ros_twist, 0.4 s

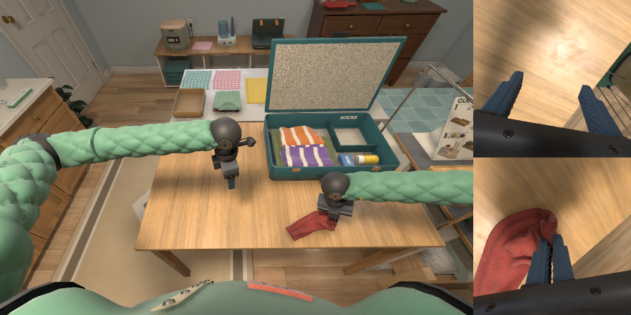R 425 -387 854, -12 -29 -95, -38 -87 31, 5. L 507 15 1022, 0 0 -100, -96 -27 0, 71. Base. Head 0 52. Camera 120 -20 1621, 62 1 -79, 0 -100 -1

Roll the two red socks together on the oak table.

right_twist: {linear: {x: 0.016, y: 0.046, z: -0.004}, angular: {x: -0.39, y: 0.17, z: 0.13}}
right_gripper: {position: 0.004}
left_twist: {linear: {x: 0.001, y: -0.002, z: 0.000}, angular: {x: 0.00, y: 0.00, z: 0.00}}
left_gripper: {position: 0.071}
cmd_vel: {linear: {x: 0.000, y: 0.000}, angular: {z: 0.000}}
head: {pan: 0.00, tilt: 0.00}
